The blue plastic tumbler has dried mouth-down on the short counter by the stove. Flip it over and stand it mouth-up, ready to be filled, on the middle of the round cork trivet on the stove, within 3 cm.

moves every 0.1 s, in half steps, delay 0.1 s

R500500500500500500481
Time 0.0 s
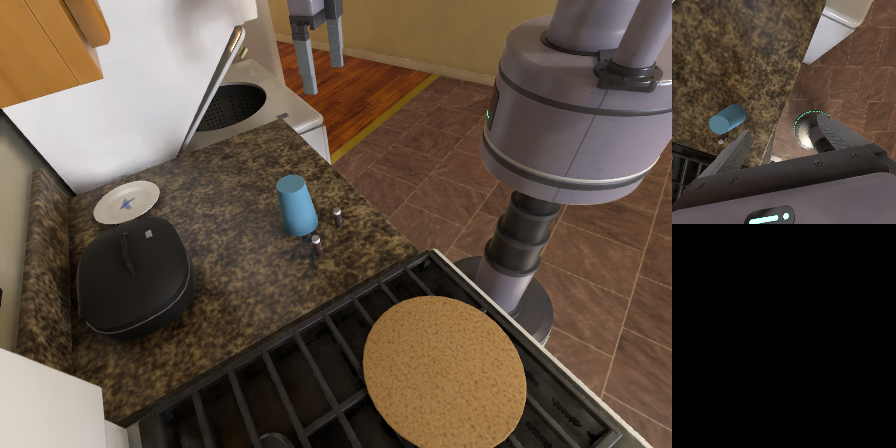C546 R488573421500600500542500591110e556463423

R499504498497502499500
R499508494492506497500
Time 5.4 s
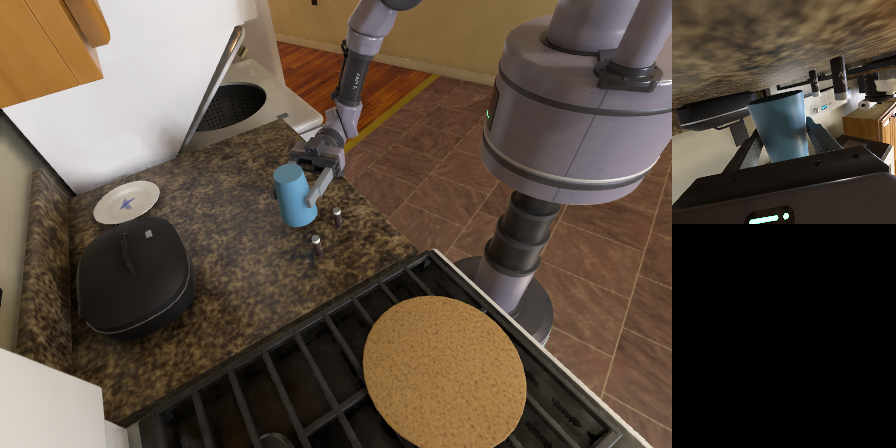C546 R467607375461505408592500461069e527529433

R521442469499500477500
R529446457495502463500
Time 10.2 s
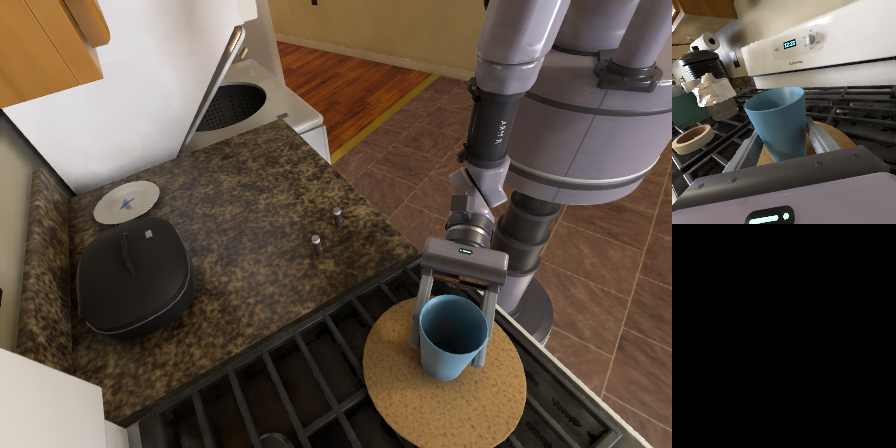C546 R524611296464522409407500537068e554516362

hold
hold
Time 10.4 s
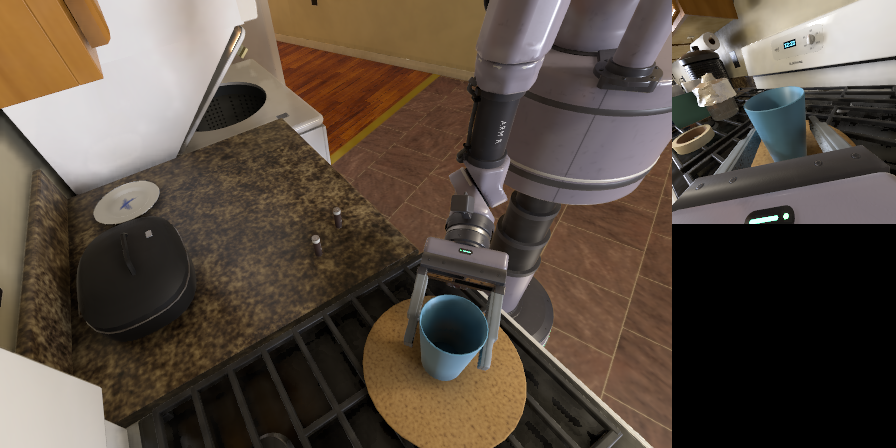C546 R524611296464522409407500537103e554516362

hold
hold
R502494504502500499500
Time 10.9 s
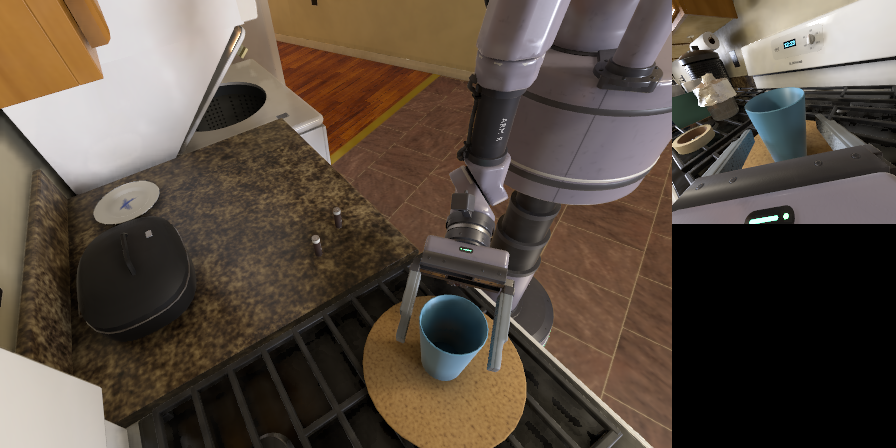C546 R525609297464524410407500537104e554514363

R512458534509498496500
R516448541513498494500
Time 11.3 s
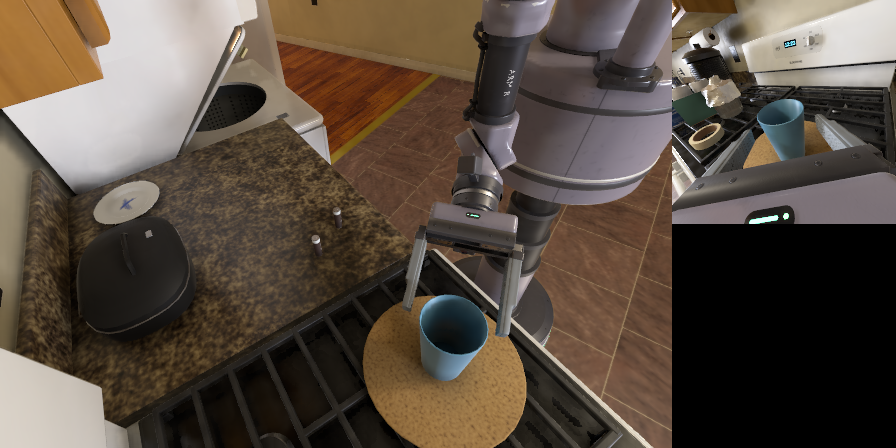C546 R528598306467533412406500535104e554496369

R519442544514498496500
R515452535511498495500
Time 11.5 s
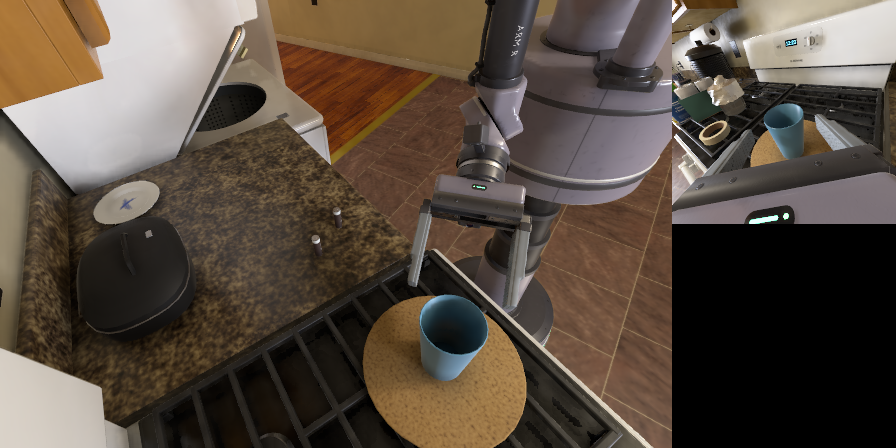C546 R531592311468538413406499535104e556487373

R508466525507498497500
R505480515504498498500
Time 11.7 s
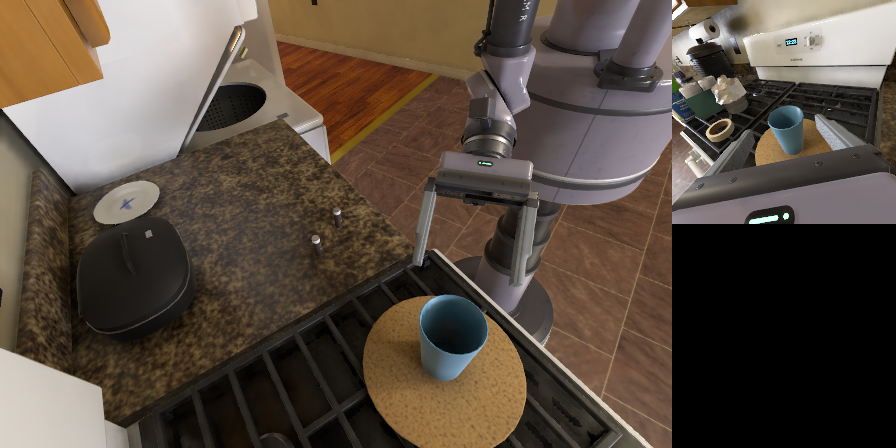C546 R532588314469541414406500534104e558481376

hold
hold
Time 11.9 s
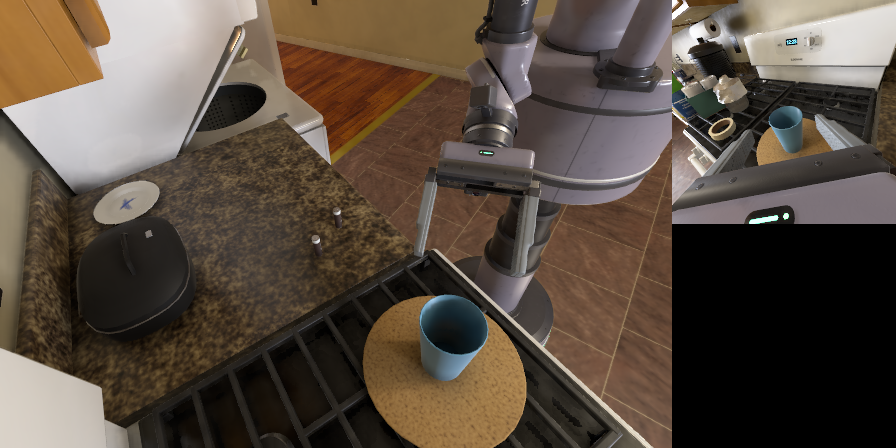C546 R532587314469542415406500534104e558479377

hold
hold
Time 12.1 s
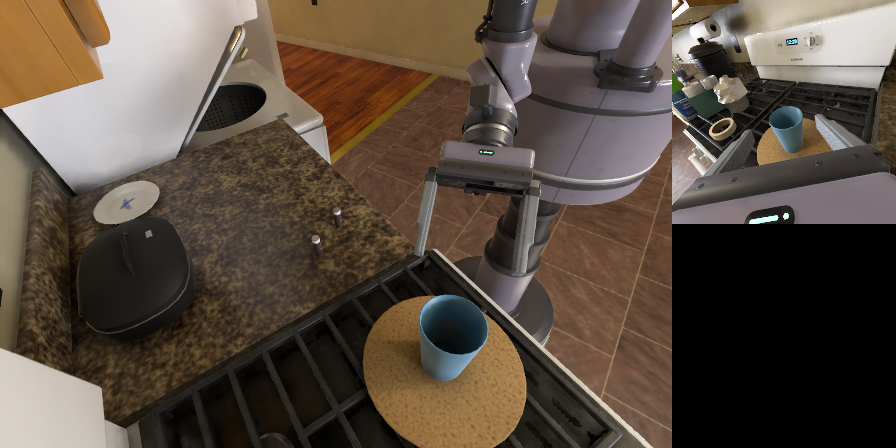C546 R532587314469542415406500534104e558479377

hold
hold
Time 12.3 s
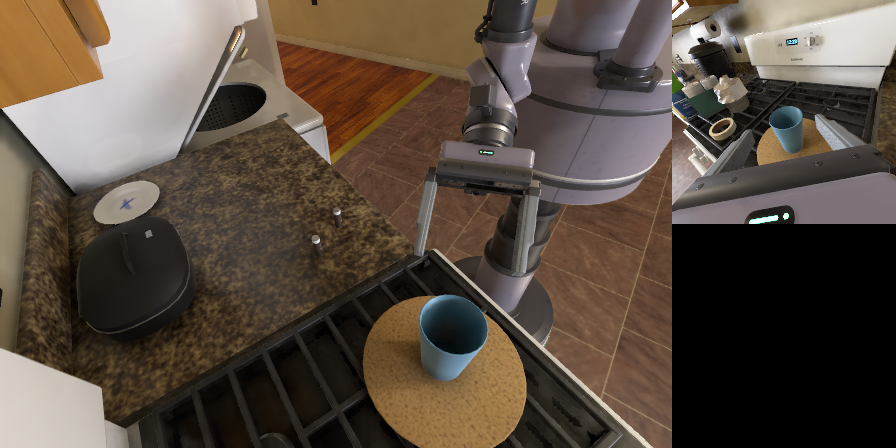C546 R532587314469542415406500534104e558479377

hold
hold
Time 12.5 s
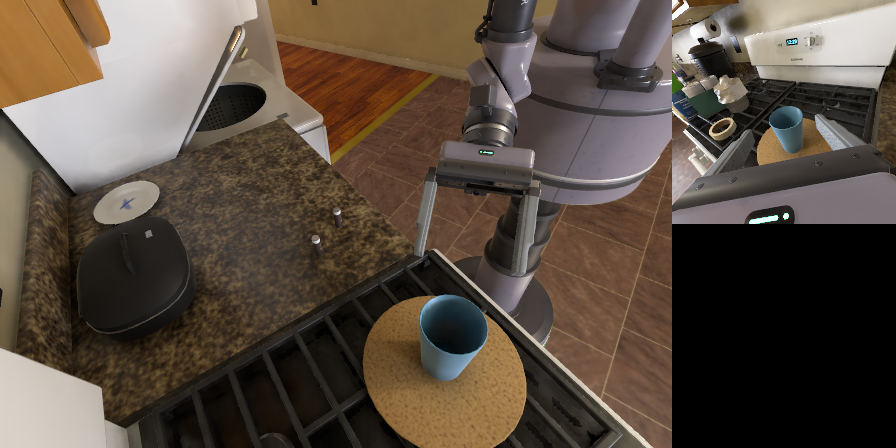C546 R532587314469542414406500534104e558479377

hold
hold
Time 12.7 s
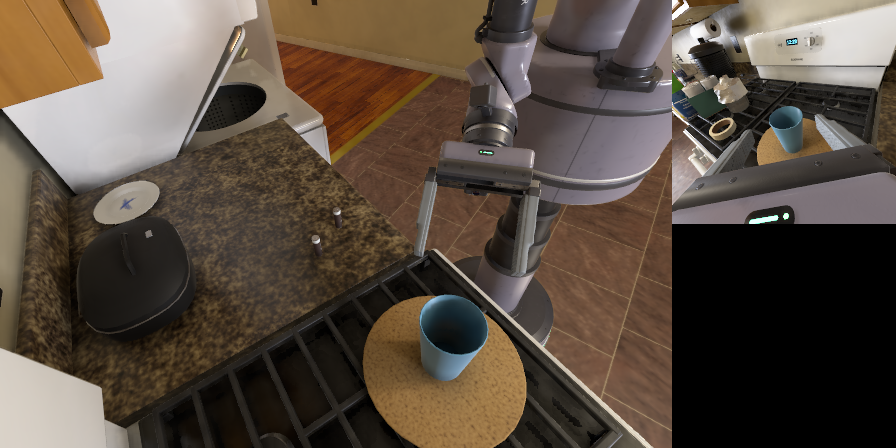C546 R532587314469542414406500534104e558479377

done
